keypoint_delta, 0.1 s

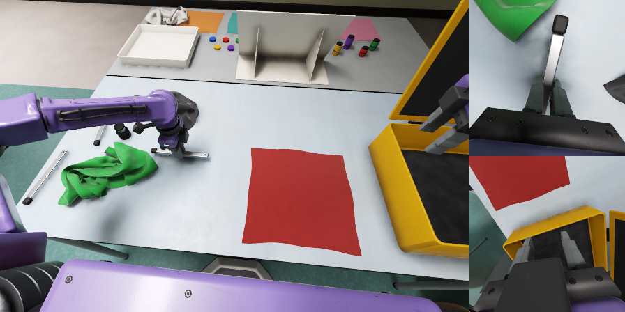R 424 352 273, 1 100 0, 25 0 97, 50. L -186 585 391, 0 100 0, 12 0 99, 17. Base. Head 6 57. Camera 614, 0 84 54, 100 0 0

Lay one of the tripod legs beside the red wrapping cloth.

R500500500 L516466497499501483503501516 B500500500 E499499
